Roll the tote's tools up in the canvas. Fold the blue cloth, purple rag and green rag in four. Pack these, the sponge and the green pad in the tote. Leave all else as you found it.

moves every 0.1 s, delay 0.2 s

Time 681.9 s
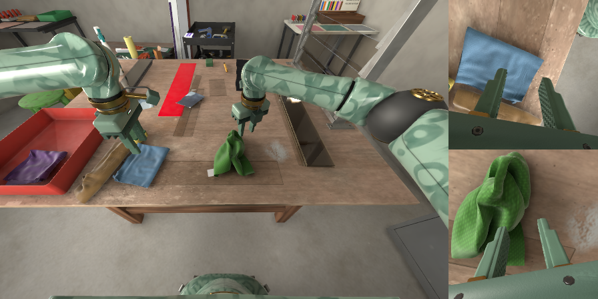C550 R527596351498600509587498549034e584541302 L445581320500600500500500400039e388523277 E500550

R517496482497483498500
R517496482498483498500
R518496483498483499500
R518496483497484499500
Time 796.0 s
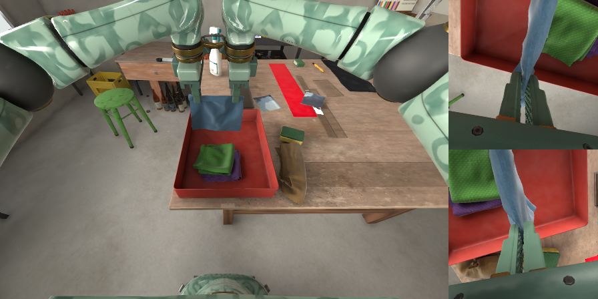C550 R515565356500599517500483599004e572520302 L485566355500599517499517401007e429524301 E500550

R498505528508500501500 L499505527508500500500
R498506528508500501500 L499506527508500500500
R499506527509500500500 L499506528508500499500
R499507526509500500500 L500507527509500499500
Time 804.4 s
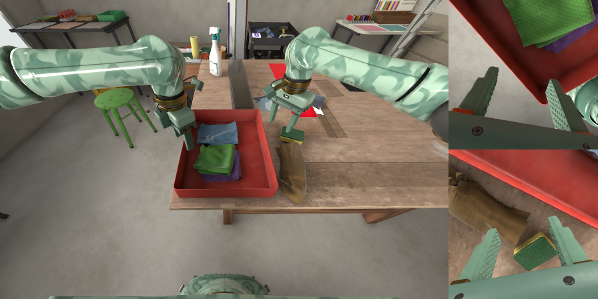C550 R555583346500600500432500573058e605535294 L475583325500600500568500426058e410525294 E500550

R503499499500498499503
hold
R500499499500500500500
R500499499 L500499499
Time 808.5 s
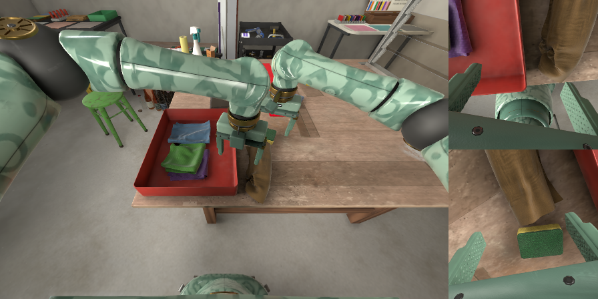C550 R546589346500600500405500531098e598542297 L517588316500600500595500469099e446519302 E500550

R494509496500495500500 L527511498501495499500
R496510496500495500500 L526512498501495499500
R496514497501496500500 L522516499500496500500
R496518496501497500500 L517520499500496500500
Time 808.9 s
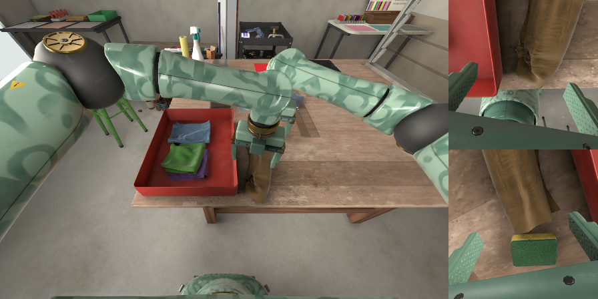C550 R543593344500600499403500523102e597544297 L528593315500600500597500476103e458522302 E500550

R497523497500498500500 L510525499
R498526498500499500503 L504526499501500499503
R499523499 L500522500
R500516499 L500516500
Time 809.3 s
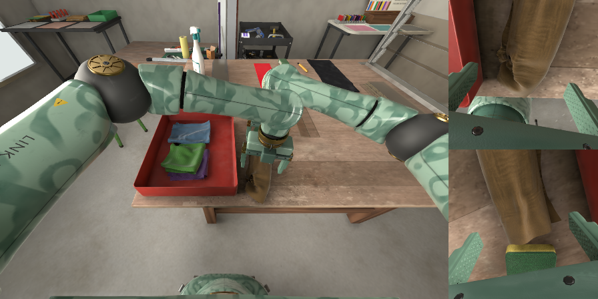C550 R542602343501600500402501520102e596549296 L534602315500600500598500481103e466528301 E500550

R500508499 L500508499
hold
R500500500
L500499500
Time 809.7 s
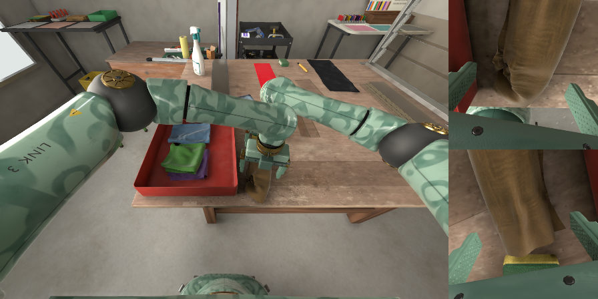C550 R542608343500600500402500520105e596554296 L534608315500600500598500480106e466533301 E500550

hold
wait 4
R501499499
hold
hold
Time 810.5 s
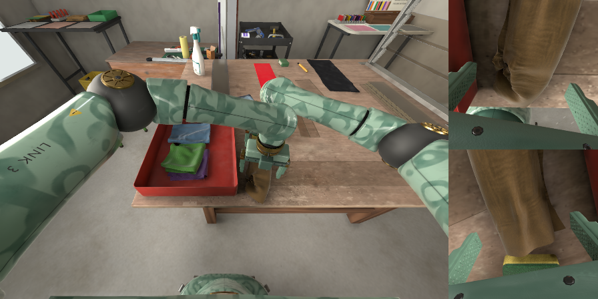C550 R542608343500600500402500520105e596554296 L534608315500600500598500480106e466533301 E500550

hold
R500502500 L501502500
R500504500 L501504500
R501507500 L500506499
R501509500 L499508499
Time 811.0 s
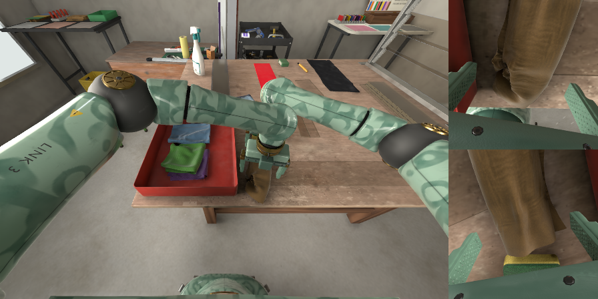C550 R542608344500600500402500520105e596554296 L535609315500600500598500480106e467533301 E500550

R501510500 L500509500
R501510500 L500510500
R501510500 L500509500
R501510500 L500509500
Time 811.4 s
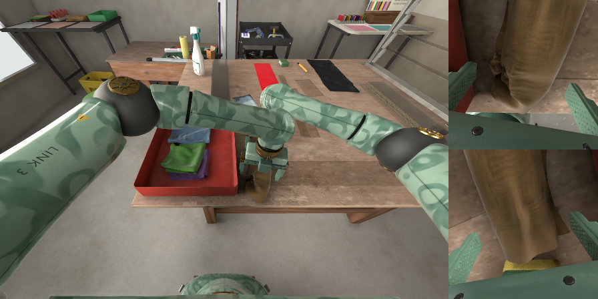C550 R543612344500600500402500520105e596556295 L535612315500600500598500480106e467536301 E500550

R501510500 L500509500
R501510500 L500510500
R500510499 L500509500
R500509499 L500509500
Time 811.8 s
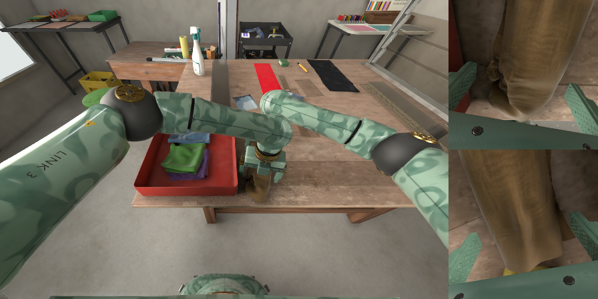C550 R543617344501600500402501520105e596559294 L535617315500600500598500480106e468538301 E500550

R500508499 L500508499
R500506500500500501500 L500506499
hold
hold
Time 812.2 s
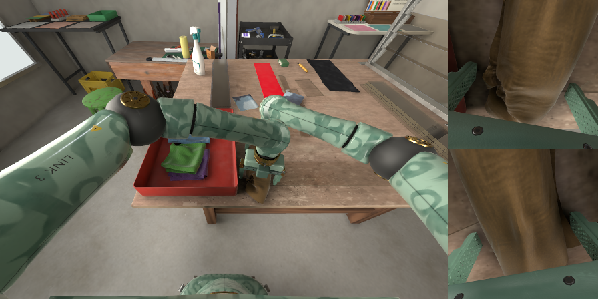C550 R543621344500600500402500520105e595562294 L535621315500600500598500480106e468541300 E500550

hold
R500499499500500500494 L500499500500500500494
hold
hold
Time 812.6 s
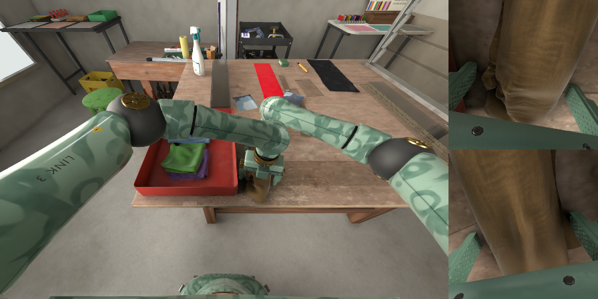C550 R543621344500600500402500520102e595562294 L535621315500600500598500480106e468542300 E500550

hold
R500499500500500500495 L500500499500500500495
hold
R499499500500500500495 L499500499500500500495
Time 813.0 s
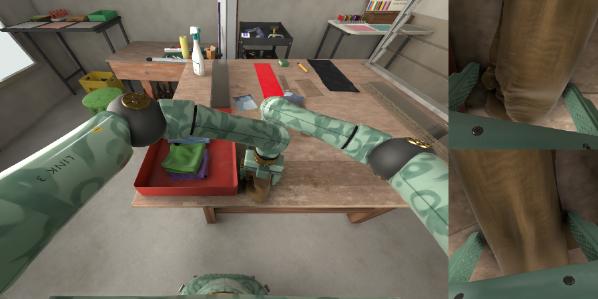C550 R543621344500600500402500519094e595562294 L535621316500600500598500480095e468542300 E500550

R499500499
R500500499500500500495 L500499500500500500492
hold
L500499500500500500503
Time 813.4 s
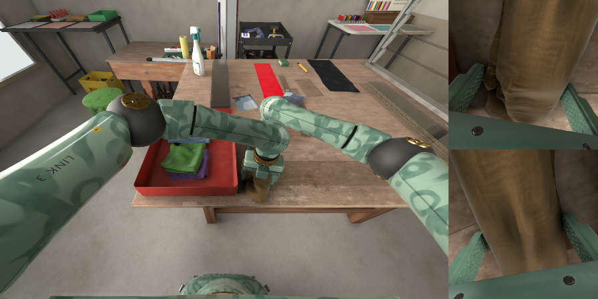C550 R543621344500600500402500519084e595562294 L534621315500600500598500480083e468542300 E500550

hold
R500499500500500500495 L500500499500500500497
hold
hold
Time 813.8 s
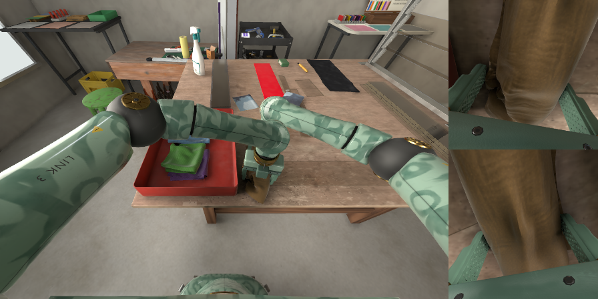C550 R543621344500600500402500519080e595562294 L535621315500600500598500480081e468542300 E500550

hold
R499499499500500499495 L500499500500500500494
hold
hold
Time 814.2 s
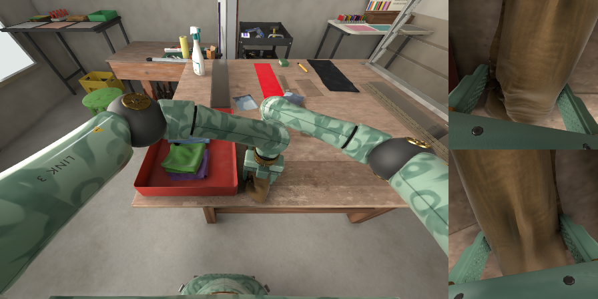C550 R543621344500600500402500519075e595562294 L535621315500600500598500480074e468542300 E500550

hold
R501500499501500500493 L500499499500500500495
hold
R500500500500500500500
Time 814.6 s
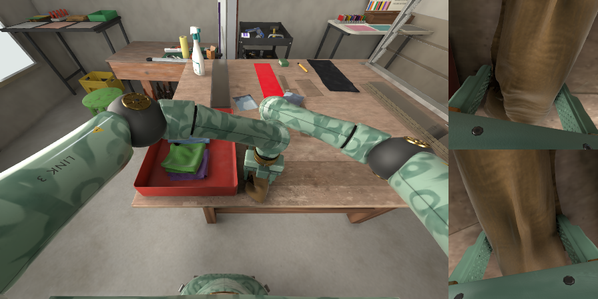C550 R543621344500600500402500519068e595561294 L535621315500600500598500480069e468542300 E500550

L499500500
R500499500500500500496 L499500500500499500494
hold
hold
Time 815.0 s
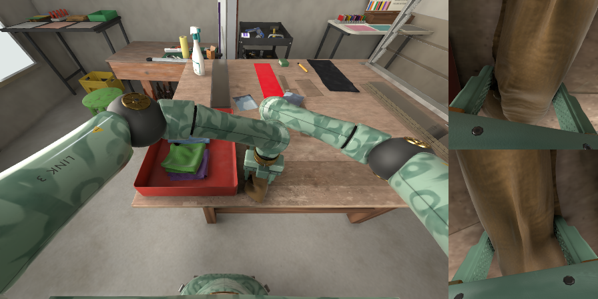C550 R543621344500600500402500520064e595562294 L535621315500600500598500480064e468542300 E500550

hold
R500500499500500500494 L500499499500500500495
hold
hold
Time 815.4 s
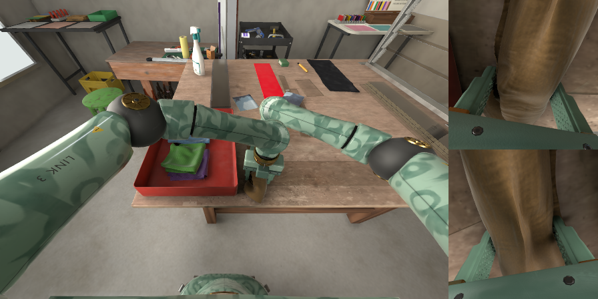C550 R543621344500600500402500520058e595562294 L534621315500600500598500481059e468542300 E500550

L500500500
R500499500500500500495 L500500500500500500495
hold
hold
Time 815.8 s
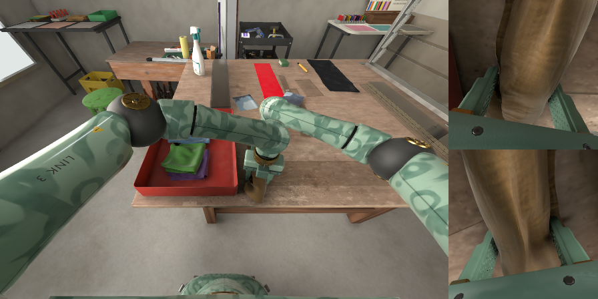C550 R543621344500600500402500520053e595562294 L534621316500600500598500481054e468542300 E500550

hold
hold
hold
R499500499500500500497 L500500499500500500496
R499500499500500500497
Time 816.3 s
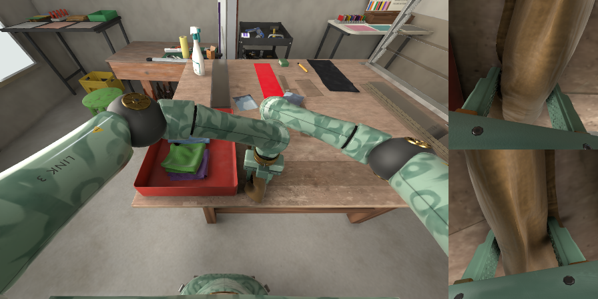C550 R543621344500600500402500520053e595562294 L534621316500600500598500481054e468542300 E500550

hold
hold
R500499500500500500494 L500499500501500500494
hold
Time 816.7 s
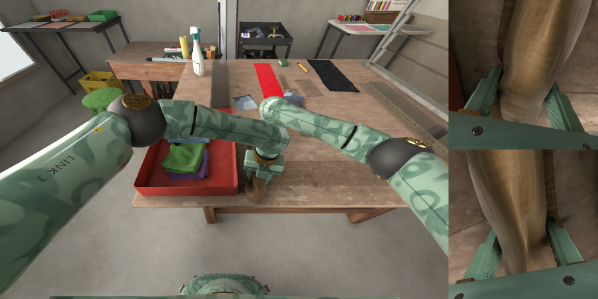C550 R543621344500600500402500520051e595562294 L535621315500600500598500481051e468542300 E500550

hold
hold
R501499499500500500497 L500500499500500500495
hold
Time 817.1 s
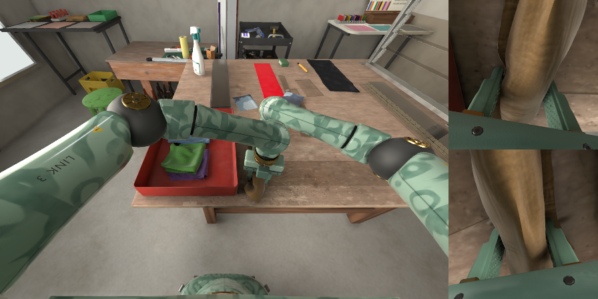C550 R543621344500600500402500520045e595562294 L535621315500600500598500480047e468542300 E500550

hold
R500500500
R500500500500500500495 L499499500500500499494
hold
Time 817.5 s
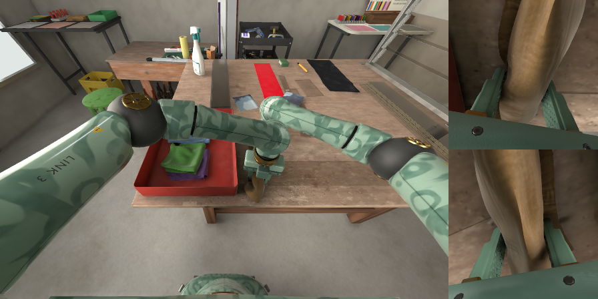C550 R543621344500600500402500520042e595562294 L535621315500600500598500480043e468542300 E500550

L500500500500499500500
L500500499
R500500499500500500496 L500500499500499500492
hold
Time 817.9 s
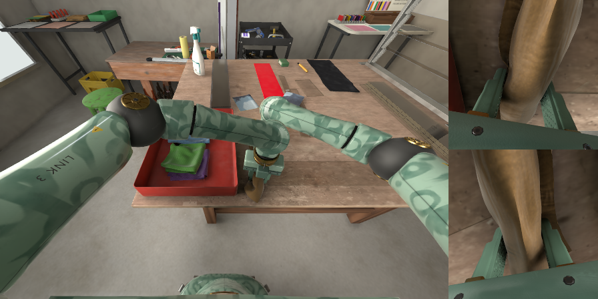C550 R543621344500600500402500520038e595562294 L535621316500600500598500480041e468542300 E500550

hold
hold
hold
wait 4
R500499500500499500494
